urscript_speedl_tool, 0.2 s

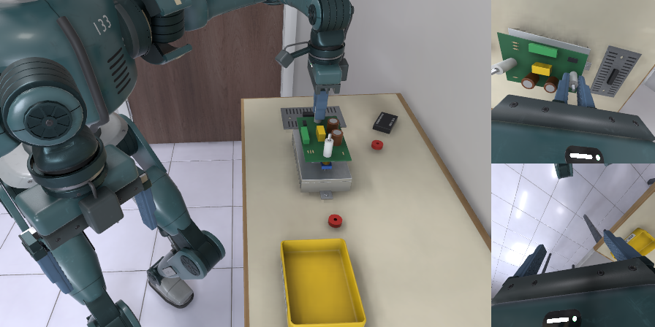R -178 379 279, 0 100 0, 67 0 74, 110. L 145 460 689, 1 100 -1, -2 1 100, 15. Base. Camera 1325, -2 66 75, 100 3 0

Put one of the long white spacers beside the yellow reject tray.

speedl(in_tool([0.000, 0.000, 0.000, 0.00, 0.00, 0.00]), a=5) # right
rq_move(0) # right
speedl(in_tool([-0.001, 0.000, -0.079, 0.00, 0.00, 0.00]), a=5) # left
rq_move(234) # left
set_base([0.000, 0.000, 0.00])
